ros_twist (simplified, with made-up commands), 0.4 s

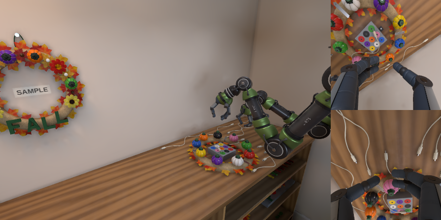R 582 11 125, 6 5 -100, -100 7 -5, 22, tips 0 -20 130, 12 19 131, -12 19 131. L 564 301 266, 28 0 -96, 67 71 20, 30, tips 0 24 145, 12 -23 147, -12 -23 146. Base. Camera -93 1071 630, 81 -49 -31, -53 -85 -3

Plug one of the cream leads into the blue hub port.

right_twist: {linear: {x: 0.005, y: -0.028, z: -0.102}, angular: {x: -0.07, y: 0.03, z: 0.07}}
right_gripper: {position: 0.022}
right_thumb: {thumb_x: 0.000, thumb_y: 0.000, thumb_z: 0.000}
right_index: {index_x: 0.000, index_y: 0.000, index_z: 0.000}
right_middle: {middle_x: 0.000, middle_y: 0.000, middle_z: 0.000}
left_twist: {linear: {x: 0.004, y: -0.016, z: -0.058}, angular: {x: -0.01, y: -0.05, z: 0.00}}
left_gripper: {position: 0.030}
left_thumb: {thumb_x: 0.000, thumb_y: 0.000, thumb_z: 0.000}
left_index: {index_x: 0.000, index_y: 0.000, index_z: 0.000}
left_middle: {middle_x: 0.000, middle_y: 0.000, middle_z: 0.000}
cmd_vel: {linear: {x: 0.000, y: 0.000}, angular: {z: 0.000}}
